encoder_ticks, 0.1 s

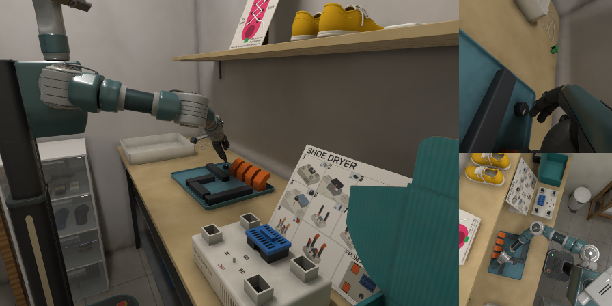R joints 78 17 -102 72 68 -29 -15, 660 78 88, 40 -10 -91, 26 96 1, 43, tips 15 18 124, 23 76 125, 6 76 125, -10 40 66, -21 39 60. Torso joints 751. Base. Camera 93 -1032 497, 45 84 -30, 88 -48 -1
2930,2245,888,2865,2817,1717,1873,43,15,18,124,23,76,125,6,76,125,-10,40,66,-21,39,60,751,0,0,2048

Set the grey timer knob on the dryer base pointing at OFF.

2912,2139,887,2722,2858,1729,1840,43,15,17,124,24,75,126,6,76,125,-11,40,66,-21,40,60,752,0,0,2048
